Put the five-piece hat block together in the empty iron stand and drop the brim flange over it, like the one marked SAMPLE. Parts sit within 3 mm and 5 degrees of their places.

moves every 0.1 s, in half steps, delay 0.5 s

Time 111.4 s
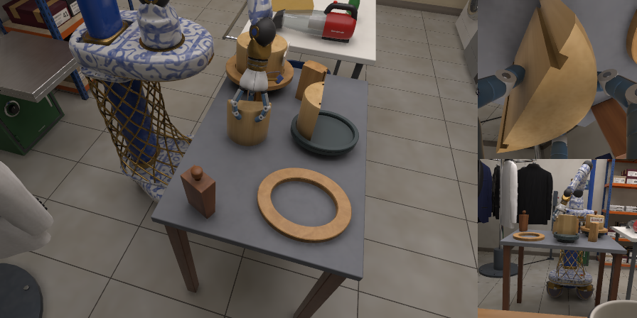C550 R507661434488595470491469405059t500457646i528519645m471520645e493540501

R500462500i486484493
hold
Ri487484494m515483493
hold
hold
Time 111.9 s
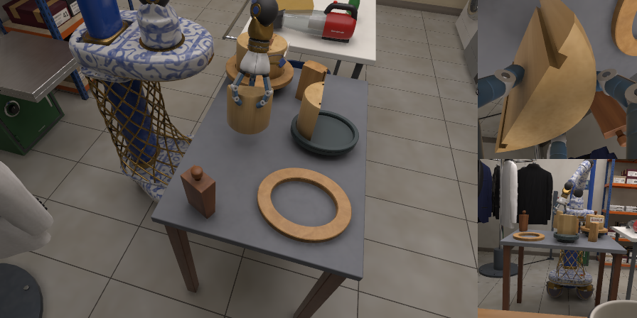C550 R507646434489595470491469405059t500456646i528518645m471519645e485532505

Ri487484494m514482493
R500492500
R500472502
R504446501500498500500t500525493i489485494m513483493
R513418501502492500500
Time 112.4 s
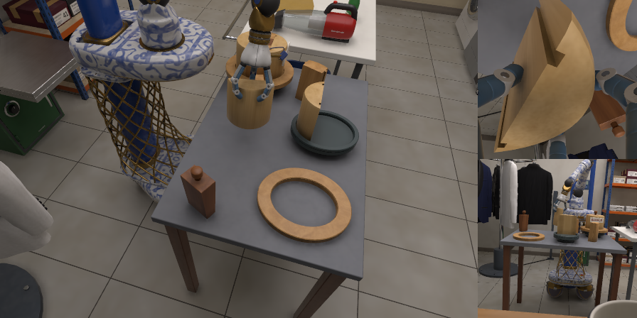C550 R507641434488595470491469405059t500455647i528517645m471518645e482530506

R527400502504486501500
R548398501505476503500m512483493
R570406501507464502500i490485494
R591426502509452502500
R606444505511444502500
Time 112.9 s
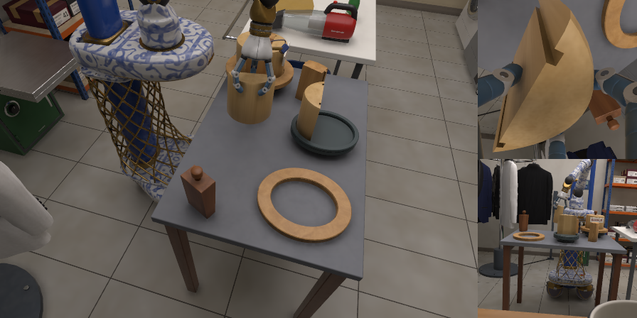C550 R508634435489595470492469405059t500454647i528516645m470517645e479528507

R614458505509440502500i491485495m511483494
R616462505508438500500
R616466505506438499500
R616466505503436497500i492485495m510483494
R618466504503436495500
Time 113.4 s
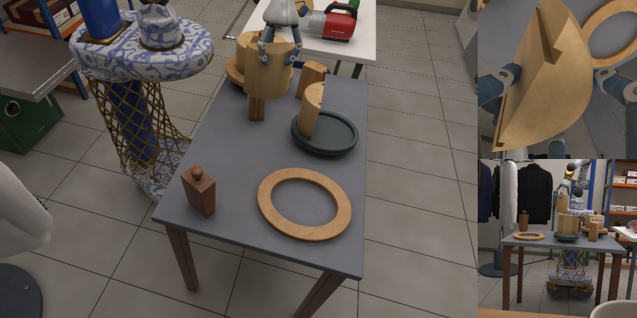C550 R525611435496596473523475406059t500453647i529515645m470516645e472523505

R616474503501438496500
R613502499499442494500
R608536496499448494500
R586572491499464494500
R563598489499480496500i492485495m509484495
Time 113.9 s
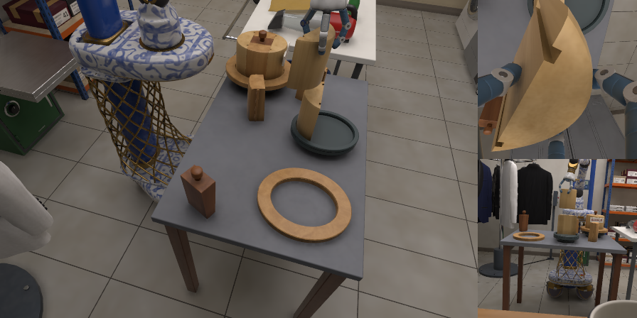C550 R556601437509598480571480433059t500453647i529515645m470515645e484531497

R545610489499490496500
R534616488
R526614489
R522604490
R518580491
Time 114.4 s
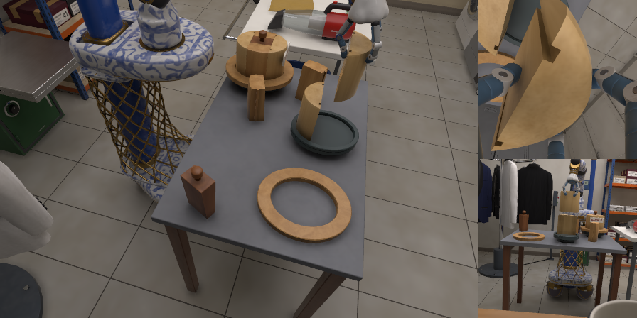C550 R583610436519597486592478469059t500453647i529514645m470515645e499551484

R513556493
R505528497
hold
hold
hold
